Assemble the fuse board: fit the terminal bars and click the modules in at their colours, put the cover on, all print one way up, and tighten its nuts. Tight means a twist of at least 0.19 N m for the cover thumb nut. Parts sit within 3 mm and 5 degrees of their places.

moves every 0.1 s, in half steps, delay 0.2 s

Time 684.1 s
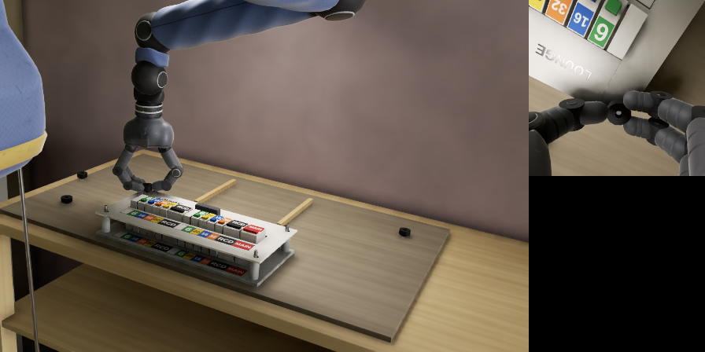C519 R443630580500600500400500500016t500479658i515517659m485519659e533507535

R496488499t500496500i500507500e501480503
R497474498i500504501m500502501e498462506
R488472499
R475480498t500500501
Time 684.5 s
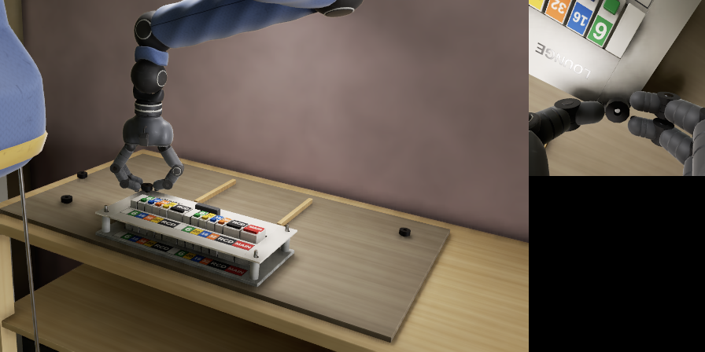C519 R443629581500600500400500500027t500475658i515524659m485524659e532506536

R475496498
R484512499
R486514488500498500500
R478508471500494500500
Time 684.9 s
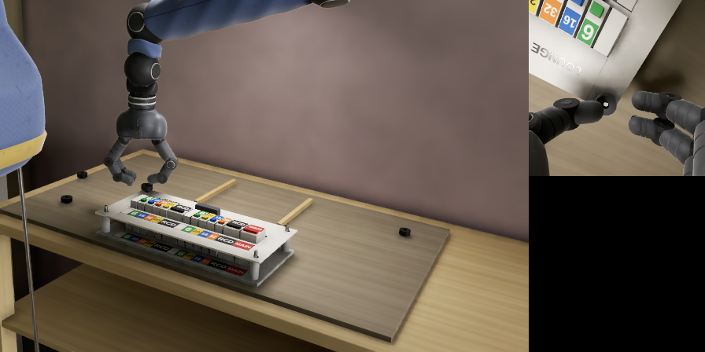C519 R439627581500600500400500500028t500474659i515525660m485524660e530502538

R468508479500492500500
R462506506499492502500
R478506526499492502500t500499502
R510506536499492502500
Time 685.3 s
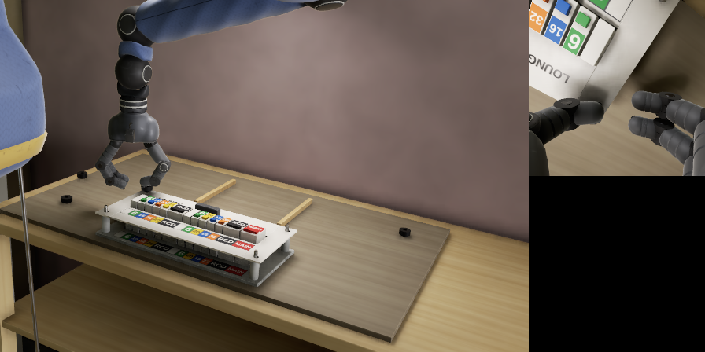C519 R435627578501600500400501496027t500475657i515525660m485524660e528504540

R532504517501492503500t500498503e524496478
R539504485501492503500e537492467
R519504460500492500500t500495504e527504475
R488504453500492500500t500495505e508510491
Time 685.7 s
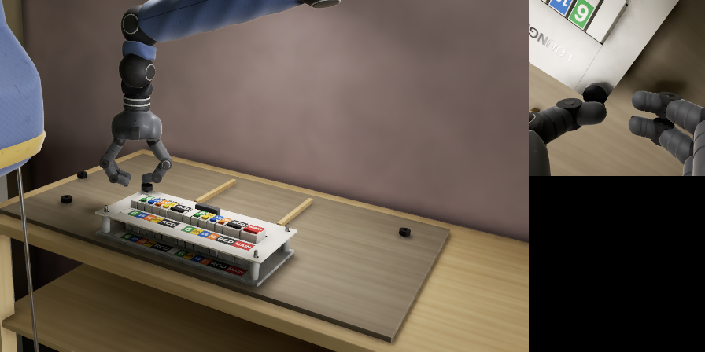C519 R436628583500600500400500491025t500477656i515525660m485524660e527503541

R465506474499492502500t500495505
R457506507499492502500
R476508529499492502500t500497504
R509508537499492502500
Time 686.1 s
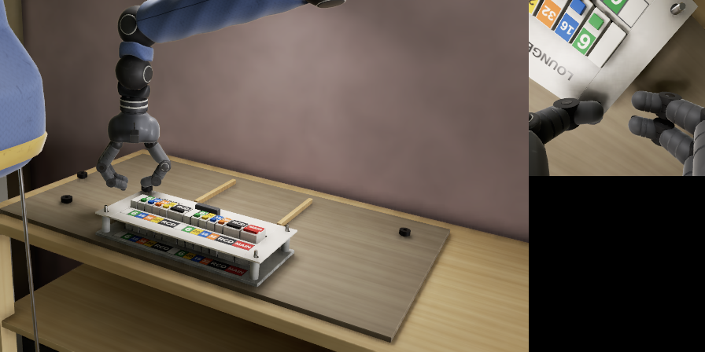C519 R435627577500600500401500484028t500474658i515525660m485524660e528502540

R532508517499492502500
R540508483501490503500
R521508461501490503500
R488508453499492502500e508508491
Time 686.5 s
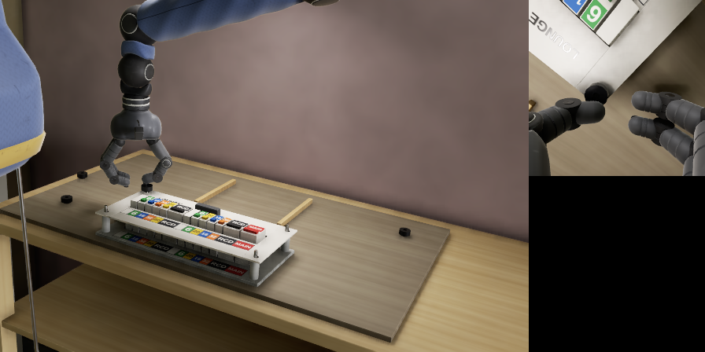C519 R437628582501600500403501478026t500476658i515525660m485524660e527502542

R465508474499492502500t500495504e488506511
R457508507499492502500
R477508528499492502500t500498503
R510510536499492502500t500499503
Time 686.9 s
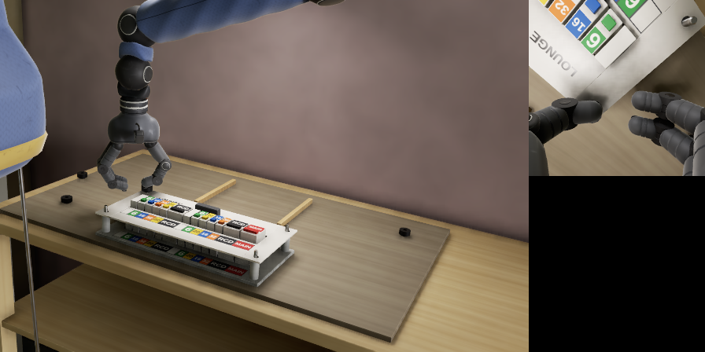C519 R435627576501600501404501471030t500472659i515525660m485524660e528501540

R532508517499492502500t500500503
R539508485499492502500t500498503
R521508461499492502500
R488506453499492502500
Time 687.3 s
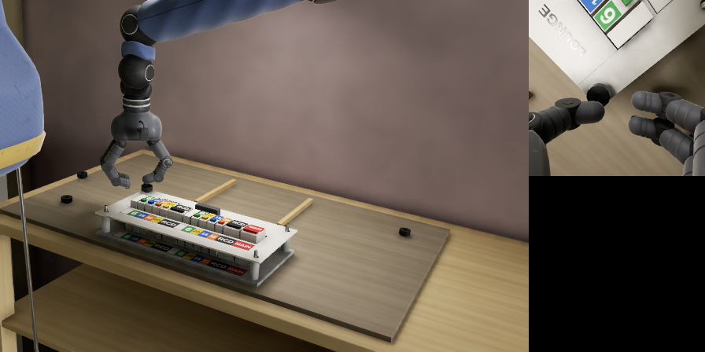C519 R438628581501600500406501465026t500476658i515525660m485524660e527501541

R465508474499492502500t500496504
R458508506499492502500e476508522
R477508528499492502500t500499503
R510508536499492502500
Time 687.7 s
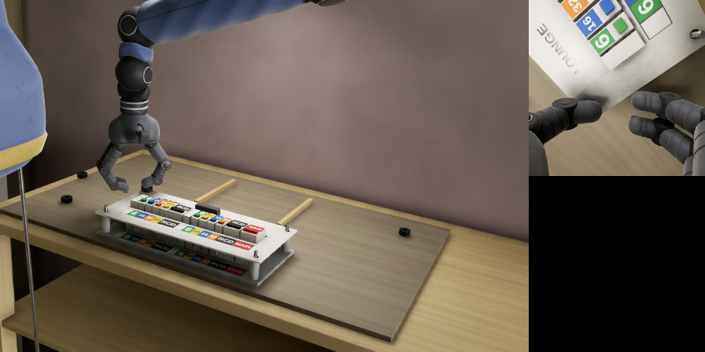C519 R436628576501600501409501460030t500472659i515525660m485524660e528502540

R530508516498490503500
R539508485498490503500t500497503
R521508461499492502500t500496503
R488508453499492502500
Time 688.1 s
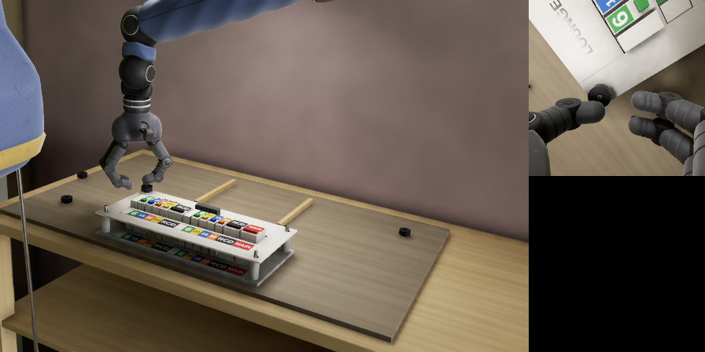C519 R438628581500600500411501454026t500476659i515525660m485524660e527500541

R466508472499492502500
R458508506499492502500e472506524
R474508528497492501500e479500520
R506508538497492501500
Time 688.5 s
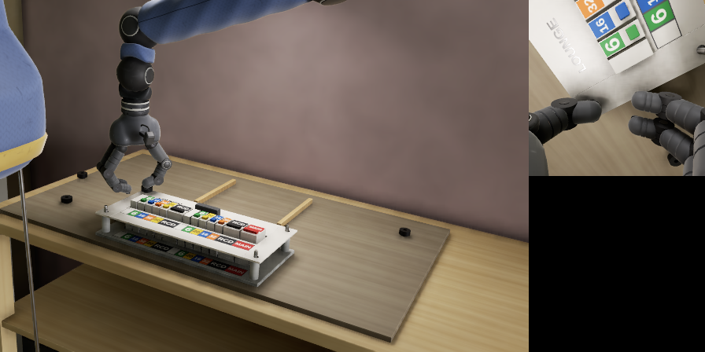C519 R436628575500600501414501448030t500472659i515525660m485524660e529501539

R532508517499492502500t500498503
R542506484501492503500
R524506461499492502500
R489506455499492502500t500494504
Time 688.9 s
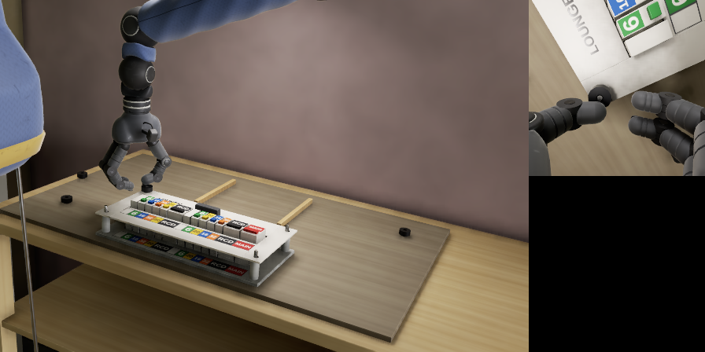C519 R438628580501600500418501443025t500477658i515525660m485524660e527500541

R466508475497492501500
R458510506497492501500
R474510528499492502500e482506517
R506510535499490502500t500500503e500498500
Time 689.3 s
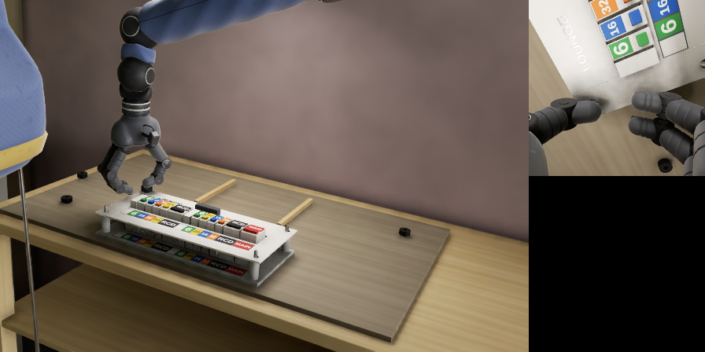C519 R437628574501600501421501438031t500471659i515525660m485524660e529500539

R531508518499490502500
R541506486499492502500
R523502465497492501500
R491494463497492501500t500494505
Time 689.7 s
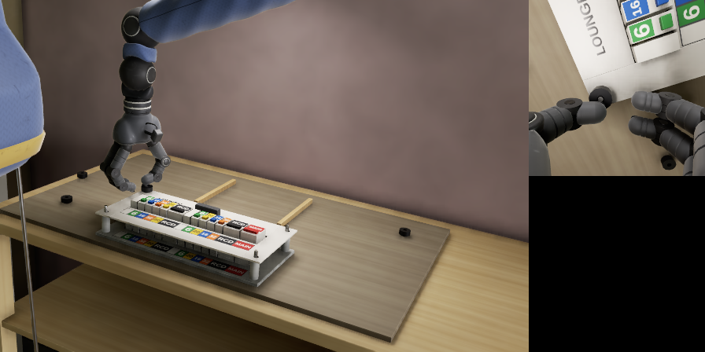C519 R439628579500600501426501433025t500477658i515525660m485524660e528499541

R488490492499494502500t500495503
R511490534
R523496544t500500499
R512506522t500503498
